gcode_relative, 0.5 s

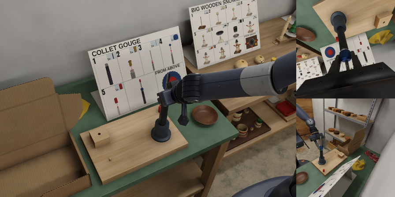R 511 216 236, 62 4 -78, -6 100 0, 33. Camera -105 562 959, 63 -29 -72, -37 -93 4

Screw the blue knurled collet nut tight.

G91 G1 X0.5 Y2.0 Z1.0 A-0.1 B-0.5 C-49.4 S29.5
